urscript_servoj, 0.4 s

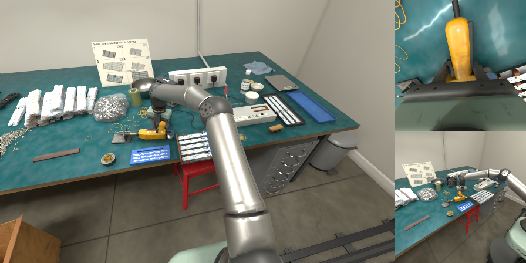R joints 4 62 42 59 -35 69 53, 699 190 22, 1 9 -100, -37 -93 -8, 57. Torso joints 376. Base. Camera 13 133 641, 70 -14 -70, -20 -98 0
servoj([0.0750, 1.0823, 0.7389, 1.0251, -0.6031, 1.1965, 0.9261])
rq_move(123)
set_torso([0.376])
set_base([0.000, 0.000, 0.0000])

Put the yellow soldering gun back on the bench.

servoj([0.0701, 1.0862, 0.7377, 1.0188, -0.6033, 1.1979, 0.9269])
rq_move(89)
set_base([0.000, 0.000, 0.0001])
